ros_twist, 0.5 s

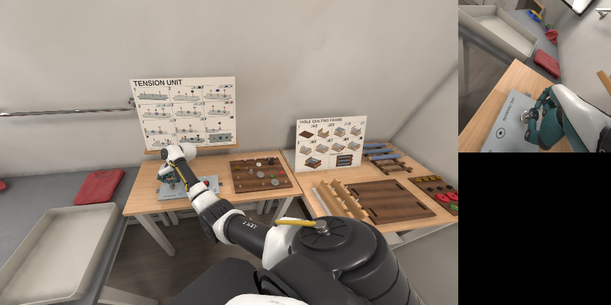R 608 -103 859, 0 0 -100, 61 79 0, 13, tips 18 27 107, 18 65 108, 6 45 64, -10 42 58, -22 42 52. Base. Head -37 41. Camera 70 -53 1483, 59 -45 -67, -60 -80 1

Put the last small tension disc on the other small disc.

twist: {linear: {x: -0.002, y: 0.003, z: -0.026}, angular: {x: 0.00, y: 0.00, z: 0.00}}
gripper: {position: 0.000}
thumb: {thumb_x: 0.000, thumb_y: 0.000, thumb_z: 0.000}
index: {index_x: 0.000, index_y: 0.000, index_z: 0.000}
middle: {middle_x: 0.000, middle_y: 0.000, middle_z: 0.000}
ring: {ring_x: 0.000, ring_y: 0.000, ring_z: 0.000}
little: {little_x: 0.000, little_y: 0.000, little_z: 0.000}
cmd_vel: {linear: {x: 0.000, y: 0.000}, angular: {z: 0.000}}
head: {pan: 0.00, tilt: 0.00}
